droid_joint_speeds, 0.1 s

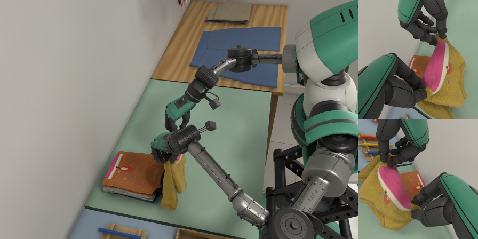R joints 84 15 -65 99 51 -84 41, 514 89 245, 6 0 -100, 84 53 5, 2, tips 13 38 125, 22 54 126, 4 55 127, -13 47 121, -27 49 110. L joints 90 68 -71 110 92 -63 -4, 518 204 241, 5 -1 -100, -70 71 -4, 0, tips 15 -36 125, 20 -51 126, 5 -51 125, -13 -47 122, -28 -49 109. Torso joints 234. Base. Camera 312 877 1067, 18 -71 -68, -98 -19 -6

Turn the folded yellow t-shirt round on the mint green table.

[0.00, 0.00, 0.00, 0.00, 0.00, 0.00, 0.00, 1.00, 0.000, 0.000, 0.000, 0.000, 0.000, 0.000, 0.000, 0.000, 0.000, 0.000, 0.000, 0.000, 0.000, 0.000, 0.000, 0.00, 0.00, 0.00, 0.00, 0.00, 0.00, 0.00, 1.00, 0.000, 0.000, 0.000, 0.000, 0.000, 0.000, 0.000, 0.000, 0.000, 0.000, 0.000, 0.000, 0.000, 0.000, 0.000, 0.000, 0.000, 0.000, 0.00]
